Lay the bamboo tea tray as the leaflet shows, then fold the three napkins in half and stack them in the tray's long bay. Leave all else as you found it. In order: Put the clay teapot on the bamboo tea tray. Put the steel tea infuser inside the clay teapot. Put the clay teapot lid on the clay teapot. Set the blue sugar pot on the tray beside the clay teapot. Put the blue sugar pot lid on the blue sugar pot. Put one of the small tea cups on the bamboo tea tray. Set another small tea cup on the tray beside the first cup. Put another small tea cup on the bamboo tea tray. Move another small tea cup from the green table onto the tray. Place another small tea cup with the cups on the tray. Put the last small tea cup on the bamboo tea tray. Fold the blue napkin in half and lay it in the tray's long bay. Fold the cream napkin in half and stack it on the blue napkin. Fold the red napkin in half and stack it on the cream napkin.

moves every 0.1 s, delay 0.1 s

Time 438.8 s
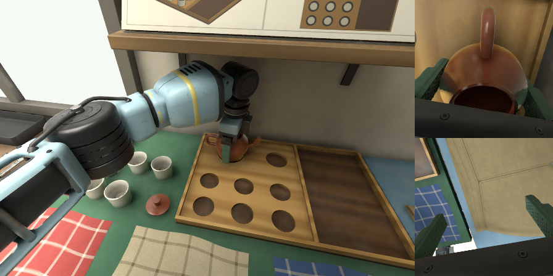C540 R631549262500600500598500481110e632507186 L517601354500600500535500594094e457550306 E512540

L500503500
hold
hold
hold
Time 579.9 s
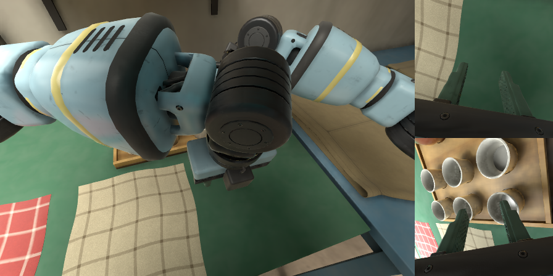C549 R495582342445583505581553525044e588552299 L506582295494598520596500529045e433532291 E495549

B465536500
B467534500
B469532500
B472529500
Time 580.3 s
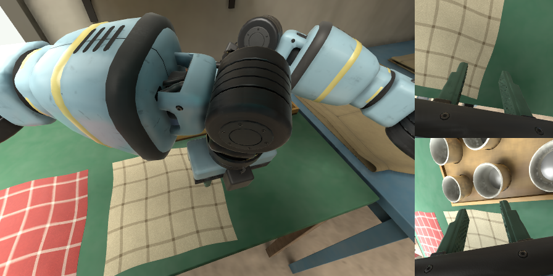C549 R495582342445583505581553525044e589552299 L506582295494598520596500529045e434532291 E495549

B475526500
B479521500
B484517500
B489511500
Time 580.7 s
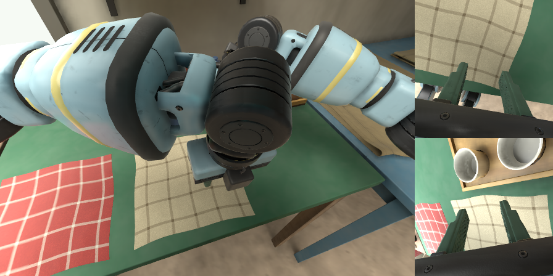C549 R495582342445583505581553525044e589552299 L506582295494598520596500529045e434532292 E495549

B494506500
hold
hold
hold
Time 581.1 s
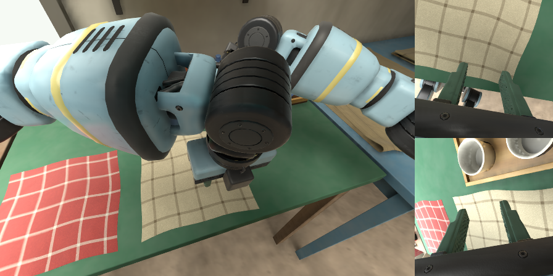C549 R495582342445583505581553525044e588552299 L506582295494598520596500529045e434532291 E495549

hold
hold
R498502499501500498500 L498502499
R497505497502500494500 L496505498
R494509495503500490500 L493509497
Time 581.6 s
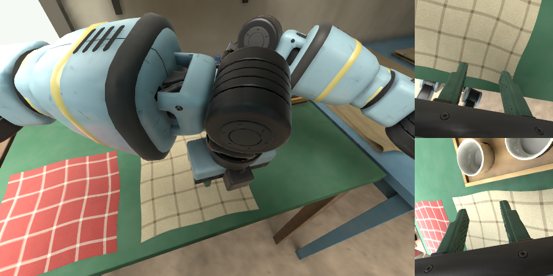C549 R494583342446584506582551525044e587552299 L506582294494598520596500529045e433533291 E495549

R491512493504500487500 L491512495
R490513493504500485500 L490513495
R490513492505500485500 L490513495
R491513493505500485500 L490513495
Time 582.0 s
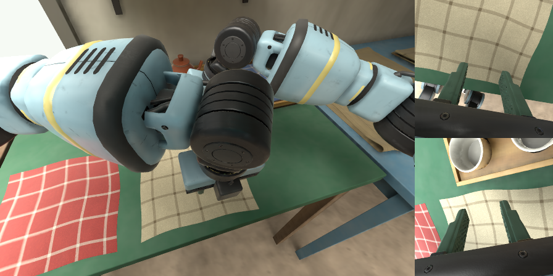C549 R491588339464593511591532527044e579548301 L502587293494598520596500529045e429536291 E495549

R491513492505500484500 L490514494
R490513492505500485500 L489514495
R491513493504500486500 L490514495
R494515495503500489500e477495501 L493516496
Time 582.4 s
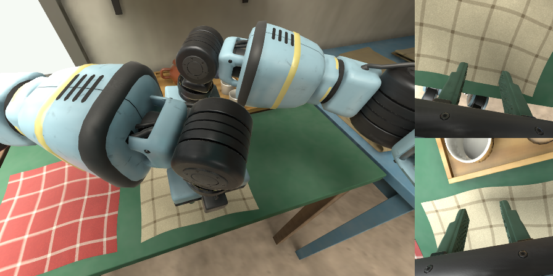C549 R487593336485597518595509529044e567545303 L498593290494598520596500529045e425540291 E495549

R496517497502500493500 L496518498
R499518499 L499517499
R500516499500500499500 L500515500
R500512499 L500512500
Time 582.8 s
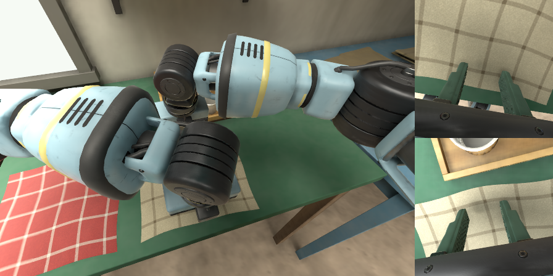C549 R485600335494598520596500529044e563546302 L496600289494598520596500529045e424544291 E495549

R499508500 L500509500e499502500
R500505500 L500505500
R500503500 L500503500
hold
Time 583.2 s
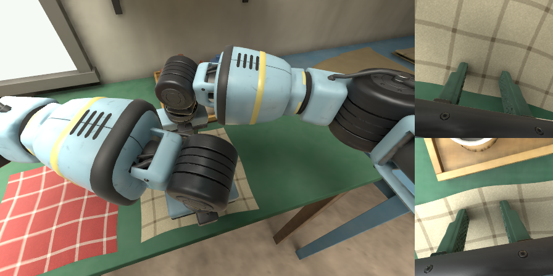C549 R485603335494598520596500529044e562547302 L496603289494598520596500529045e424545291 E495549

hold
R500502500500500500495 L500502500500500500495
hold
hold
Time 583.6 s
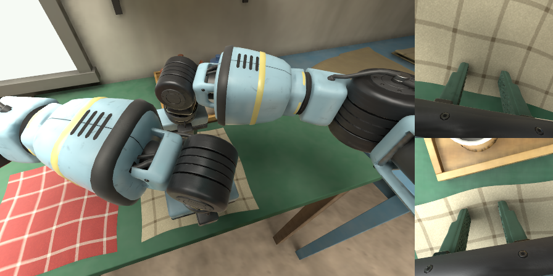C549 R485603335494598521596500529040e562547302 L496603289494598520596500529040e424545291 E495549

hold
R500502500499500500495 L500502500499500499495
hold
R500502500500500500497 L500502500500500500497
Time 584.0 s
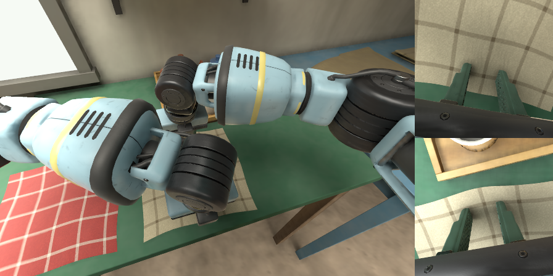C549 R485603335494598520596500529035e562547302 L496603289494598520596500529035e424545291 E495549

hold
hold
R500502500500500500496 L500502500500500500495
hold
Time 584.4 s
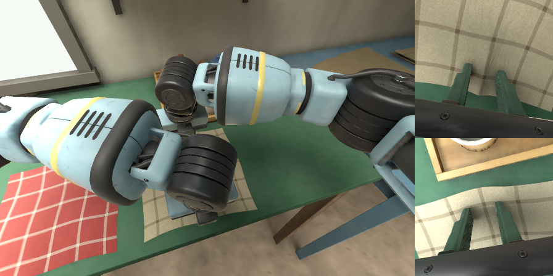C549 R485603335494598521596499529028e562547302 L496603289494598520596500529029e424545291 E495549

hold
R500502500499500500495 L500502500500500499495
hold
R500502500500500500497 L500502500500500500497
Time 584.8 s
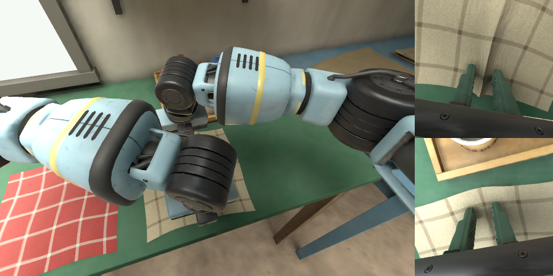C549 R485603335494598520596500529024e562547302 L496603289494598520596500529024e424545291 E495549

hold
hold
R501502500500500500496 L501502500499500500496
hold
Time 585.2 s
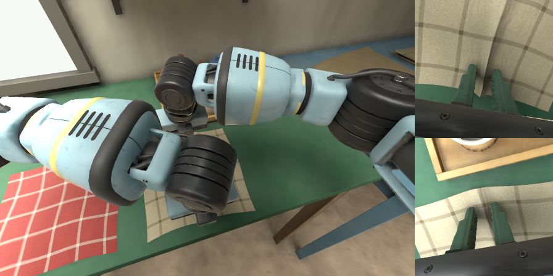C549 R485603335494598521596499529017e562547302 L496603289494598520596500529018e424545291 E495549

hold
R500502500499500500495 L501502500500500499495
hold
R500502500500500500497 L500502500500500500497
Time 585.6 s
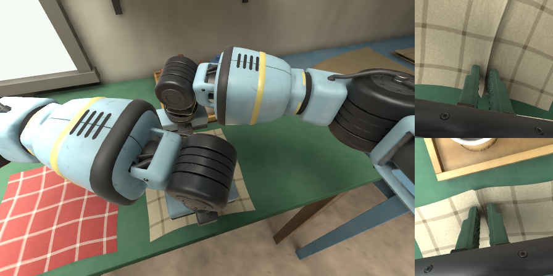C549 R485603335494598520596500529013e562547302 L496603289494598520596500529013e424545291 E495549

hold
hold
R501502500499500500497 L500502500500500500497
hold
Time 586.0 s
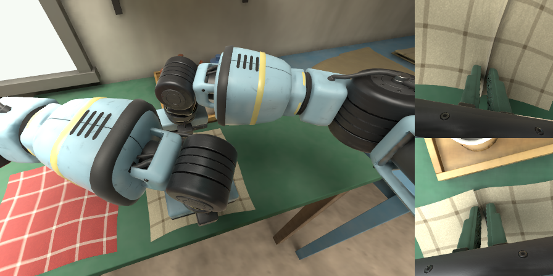C549 R485603335494598520596500529004e562547302 L496603289494598520596500529006e424545291 E495549

R500502500500500500497 L500502500500500500497
hold
R500502500
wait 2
R500502500500500500504
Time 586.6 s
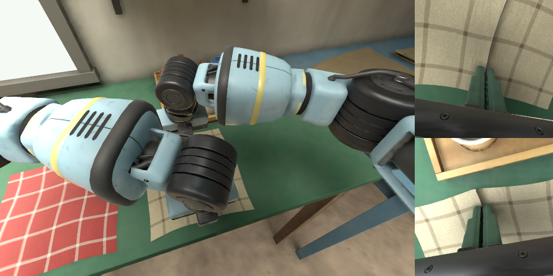C549 R485603335494598520596500529002e562547302 L496603289494598520596500529002e424545291 E495549

hold
hold
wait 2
R500499500499500501500 L500499500
R500496500499500503500 L500496500
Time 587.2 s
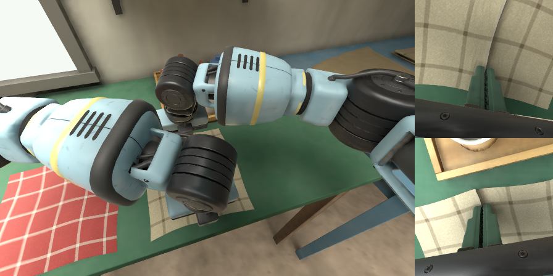C549 R485603335494598520596500529002e563547302 L496603289494598520596500529002e424545291 E495549

R500489500498500505500 L500489500
R500483500498500506500 L500483500
R500479500498500507500 L500480500
R500479501497500509500 L500479501501500500500
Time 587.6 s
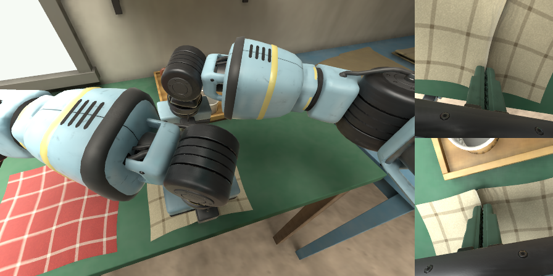C549 R485597334485597518595509529002e567546302 L496597289494598520596500529002e424541291 E495549

R501479502497500511500e518497499 L502479502502500500500
R502480503496500512500e521498498 L504479503504500500500
R503480504496500514500 L505479503505500500500
R503481504496500515500 L505480504506500500500
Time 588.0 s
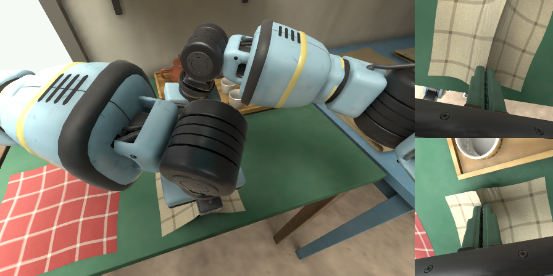C549 R486589335471595513593525528002e573546302 L497589290494597524596499529002e425537291 E495549

R504480505496500515500 L505480505506500500500
R504480505495500514500 L505480505505500500500e506484499
R503482504495500514500 L505482505504500501500e505483499
R503484504496500513500 L505484504504500501500e507484498
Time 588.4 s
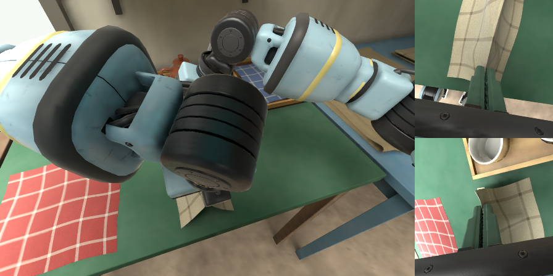C549 R488580337449586506584548525002e583550300 L500580293494594533596497529002e428529290 E495549

R504485504496500513500 L505484504504500500500e505481497
R504485505496500513500 L504485504504500500500e504475495
R503484505497500512500 L504485504504500500500
R503487504497500511500 L504487503503500500500
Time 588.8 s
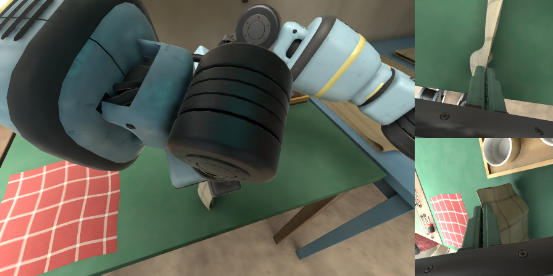C549 R489573339434575502573564522002e588553299 L501573294493592538596495529002e430521289 E495549

R502491503498500508500 L504490503502500500500
R502494502498501505500 L502494502
L501497501
R500499500500500501500
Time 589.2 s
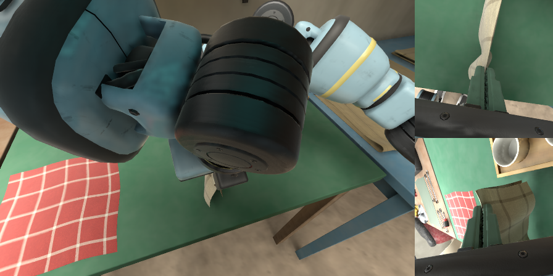C549 R490570340428569500568571520002e590555298 L502570295493591540596495528002e431519288 E495549

hold
hold
hold
hold
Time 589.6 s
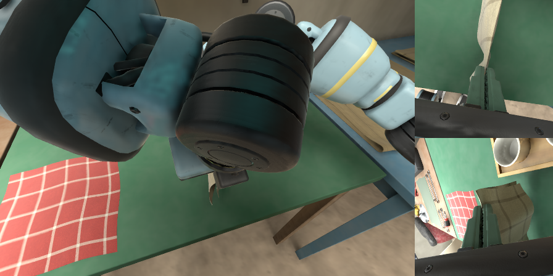C549 R490570340428569500568571521002e590555298 L503570295493591540596495528002e431519288 E495549

hold
hold
hold
hold
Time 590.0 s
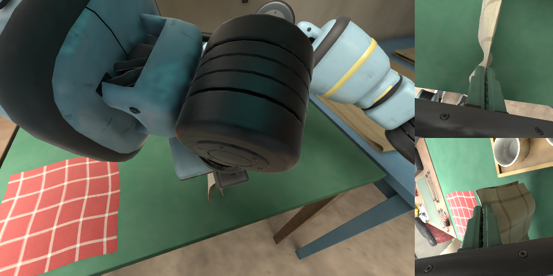C549 R490570340428569500568571521002e590555298 L503570295493591540596495528002e431519288 E495549

hold
B501498500
B501495500
B502490500
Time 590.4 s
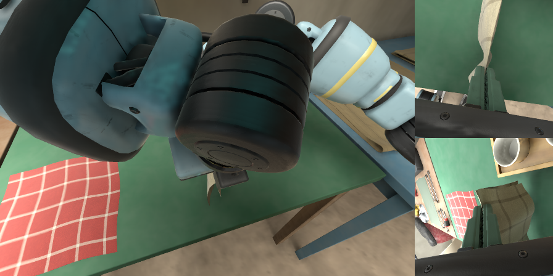C549 R490570340428569500568571521002e590555298 L503570295493591540596495528002e432519288 E495549

B503485500
B504480500
B505476500
B506473500
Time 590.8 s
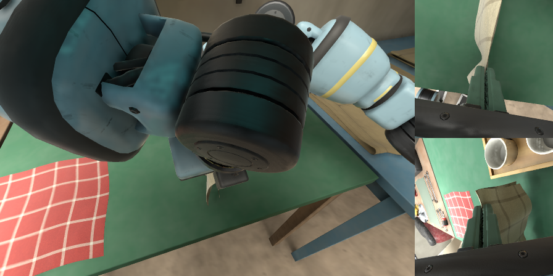C549 R490570340428569500568571521002e590555298 L503570295493591540596495528002e431519288 E495549

B507470500
B507467500
B507464500
B508463500
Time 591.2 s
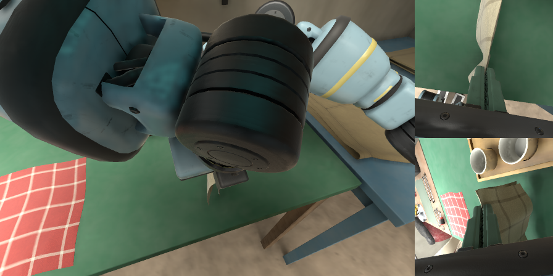C549 R490570340428569500568571520002e588555297 L503570295493591540596495528002e430519288 E495549

B508463500
B508463500
B508463500
B508463500
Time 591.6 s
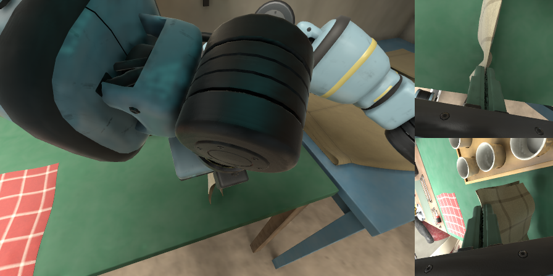C549 R490570340428569500568571521002e588555297 L503570295493591540596495528002e429519288 E495549

B507465500
B507468500
B506471500
B506474500
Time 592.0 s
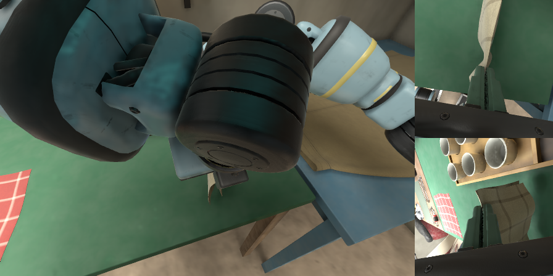C549 R490570340428569500568571521002e590555298 L502570295493591540596495529002e431519288 E495549

B505477500
B504481499
B503486499
R499500500 B502491500
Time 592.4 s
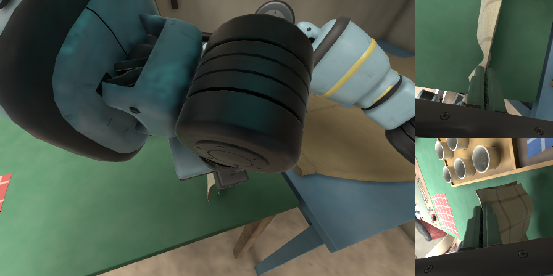C549 R490570340428569500568571521002e589555298 L502570295493591540596495529002e431519288 E495549

B501496501
B505500500
B517503500
B533505500
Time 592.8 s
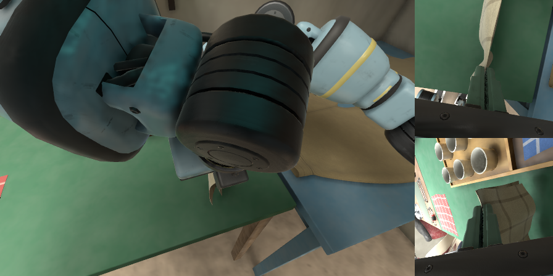C549 R490569340428569500568571521002e590556299 L502570296493591540596495528002e431519290 E495549

L499502504500500500500 B546507500
B555509500
B557509500
B555509500
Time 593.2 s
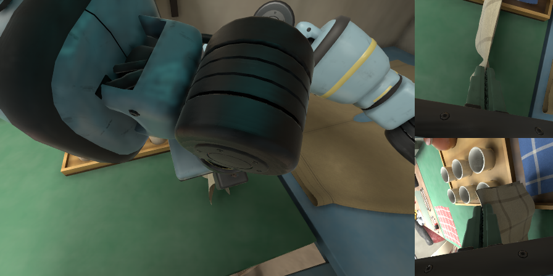C549 R490570340428569500568571521002e590555298 L502570295493591540596495528002e431519288 E495549

B548508500
B536506500
B521503500
hold
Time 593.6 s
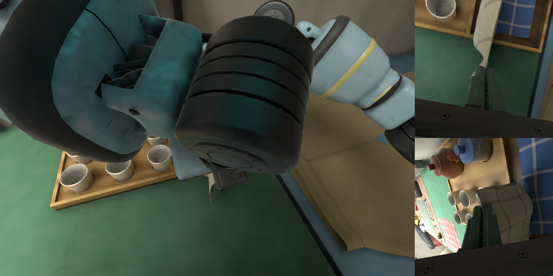C549 R490570340428569500568571520002e590555297 L502570295493591540596495528002e432519287 E495549

hold
hold
hold
hold
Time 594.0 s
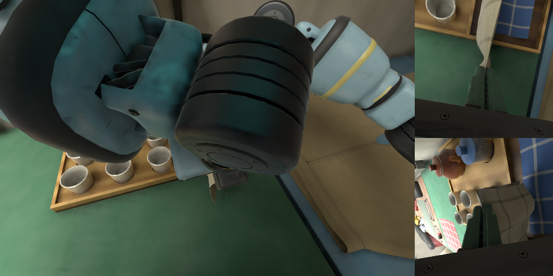C549 R490570340428569500568571521002e590555298 L502570295493591540596495528002e431519289 E495549

hold
hold
hold
hold
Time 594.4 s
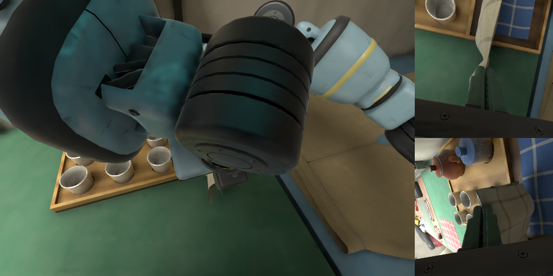C549 R490570340428569500568571521002e590555298 L502570295493591540596495528002e431519288 E495549

hold
hold
hold
L500500500
